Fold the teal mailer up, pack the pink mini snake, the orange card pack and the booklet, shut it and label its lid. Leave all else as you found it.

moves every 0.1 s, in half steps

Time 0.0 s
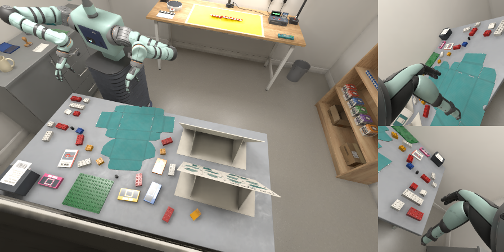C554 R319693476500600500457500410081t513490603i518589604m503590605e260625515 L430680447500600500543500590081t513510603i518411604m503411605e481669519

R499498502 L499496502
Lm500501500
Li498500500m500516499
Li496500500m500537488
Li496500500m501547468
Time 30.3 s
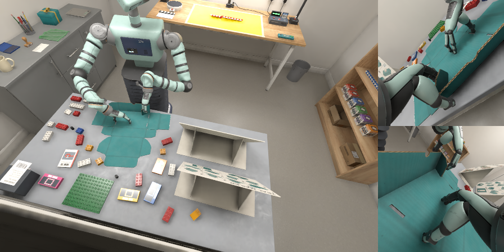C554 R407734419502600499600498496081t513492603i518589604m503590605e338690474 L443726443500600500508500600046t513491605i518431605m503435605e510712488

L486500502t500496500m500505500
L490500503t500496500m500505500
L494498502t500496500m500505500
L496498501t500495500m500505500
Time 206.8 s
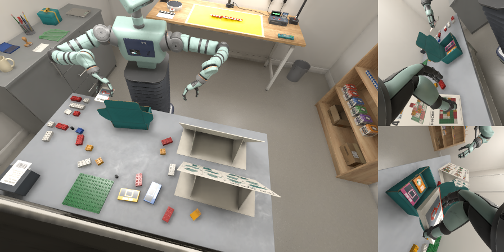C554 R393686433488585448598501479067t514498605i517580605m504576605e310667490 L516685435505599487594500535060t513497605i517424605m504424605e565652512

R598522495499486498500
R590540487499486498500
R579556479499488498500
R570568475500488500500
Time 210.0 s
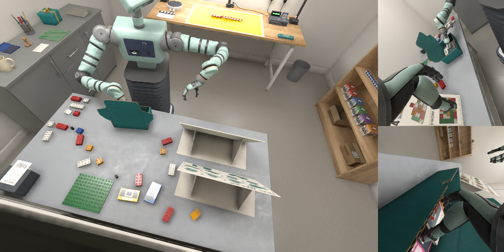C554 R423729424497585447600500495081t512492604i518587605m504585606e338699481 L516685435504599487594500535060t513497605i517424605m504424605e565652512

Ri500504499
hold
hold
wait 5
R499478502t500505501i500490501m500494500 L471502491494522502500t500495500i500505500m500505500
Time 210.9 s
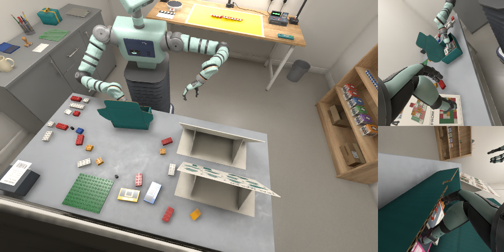C554 R424729424497585447600500495081t512490603i518590604m504589605e338699481 L516685435504599487594500535060t513497605i517424605m504424605e565652512

R499456502t500510501i500484501m500488500 L441506478486544502500
R498436501t500513501i500485501m500488500 L431508473484552502500i500505500m500505500
R499418502500498500500t500512500i500494500m500488500 L431510473484552502500t500497500i500502500m500501500
R494408510500496500500t500510500i500494500m500495500 L431508475484552502500t500487499i500508500m500504500
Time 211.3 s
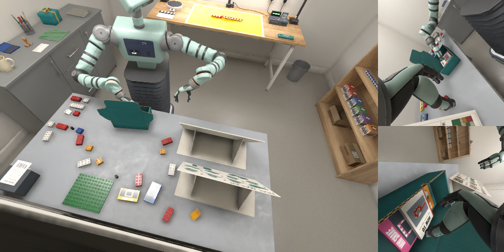C554 R423716424497585447600500496059t512503605i518574605m504576605e337692477 L502687428496597476600504499050t513493605i517430605m504429605e560663498

R489406521502492499500t500504500m500495500 L431506475482552503500t500498500i500502500m500501500
R481406536502484499500t500503500i500497500m500499500 L431506475482552503500t500501500i500499500
R473408546504478501500t501513499i500492500m500494500e465438493 L433508474484550502500
R466410550504476501500t501500500i500499500m500499500 L434508470486548502500
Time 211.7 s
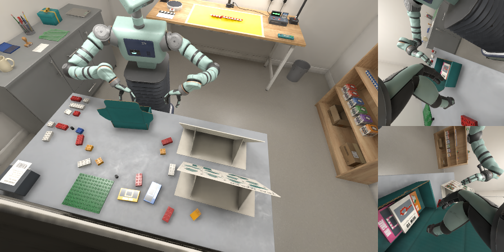C554 R420696431503586449600501507048t513510605i518569605m504572605e330678473 L487690421483593469591503459046t513490605i517431605m504431605e549672482

R458416544506474500500t501510499i500493500m500495500 L441508466486544504500
R433442522507472502500t500495500i500503500m499500500 L458506466490530503500
R411470499507470502500e447480543 L476504465494516500500
R401496478506472500500m500501500 L489500466496506499500
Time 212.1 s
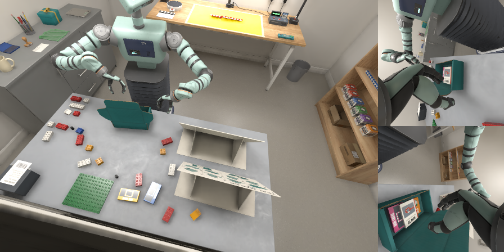C554 R406683436512588454596502527044t513512604i518567605m503569605e319668479 L477692413474591468578501438048t513491605i517430605m504430605e538674470

R400514466506474500500i500502500 L494500470498502501500
R403522461504476501500 L499500471
R403522459504478501500 L499500473
R405522461505478503500 L500500485
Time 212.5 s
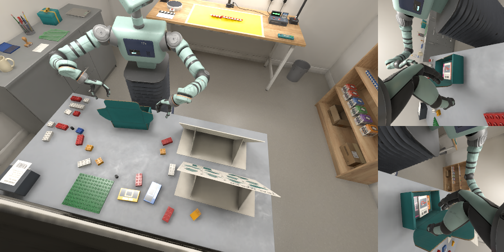C554 R385687428520589460589500545048t513509604i518569605m504570605e313669486 L476692406473591468577501437048t513491605i517430605m504430605e533673466

R411522461503480503500 L501498498
R435516457502486501500
R460512457502492501500
R479508460501496502500 L501498502
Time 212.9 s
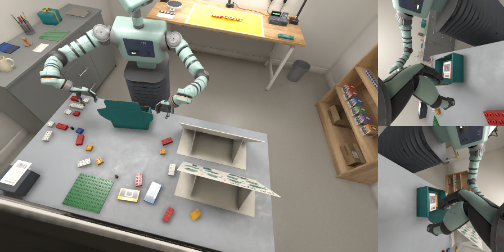C554 R370691419524591465583499555048t513509604i518569605m504570605e315668483 L476693405473591467578500437048t513491605i517430605m504430605e533673466

R490506463
R495504466
R499500471
R500498484
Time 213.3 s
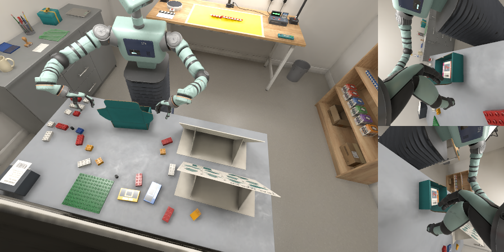C554 R369692411524591465583499556048t513509604i518569605m504570605e320667478 L476693405473591467578500437048t513491605i517430605m504430605e533673466

R501498496
hold
hold
hold
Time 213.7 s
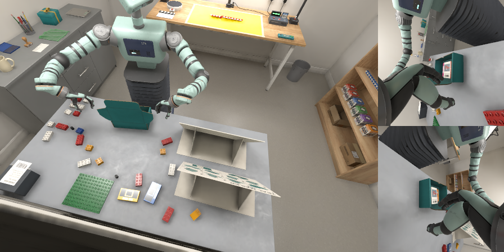C554 R369693410524591465583500556048t513509604i518569605m504570605e320667477 L476693405473591467578500437048t513491605i517430605m504430605e533673466

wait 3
R501498504
hold
hold
R501496502
R519496501 L482496503
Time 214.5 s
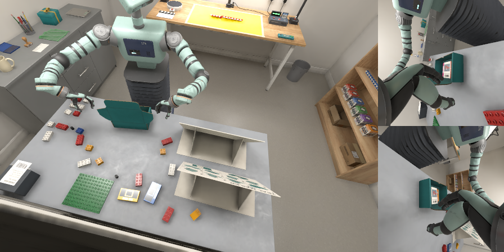C554 R369693410524591465583500556048t513509604i518569605m504570605e320667478 L476693405473591467578500437048t513491605i517430605m504430605e533673466

R554496500 L447496503
R575498501 L427496505
R577498501500502500500 L424496503
R568496501 L431498506500502500500
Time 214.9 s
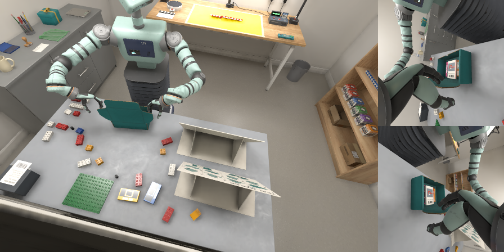C554 R383693409523591465583500555048t513509604i518569605m504570605e326669473 L462693405473591467578500437048t513491605i517430605m504430605e526674462

R558496501 L442496507
R546496500498506501500 L456498505498494501500
R533498502498516499500 L469498506498482501500
R522500507499526498500 L480500509499474502500
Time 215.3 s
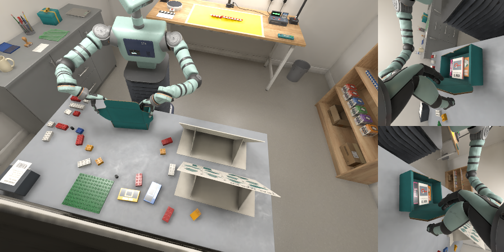C554 R394693409521591463587500550048t513509604i518569605m504570605e329670471 L452693406476591466581500442048t513491605i517430605m504430605e521675460

R511500510500532500500 L488500509501470502500
R505500511500534500500 L494500510500466500500e509518512
R505498511499534498500 L497498511500466500500
R505498511499534498500 L497498513500466500500m499500500
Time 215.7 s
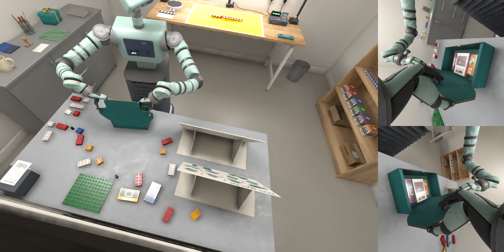C554 R396693411511591459597500526049t512508604i518569605m504570605e325672475 L450693408485591461593500464048t512491604i517430605m504430605e524679463

R505498511500534500500t500501500 L497498511500466500500
R507498511500534500500m499500500 L495496512500466500500
R509498510500534500500t502502500 L493496512500466500500
R509496510500534500500 L490498511500466500500t503499500
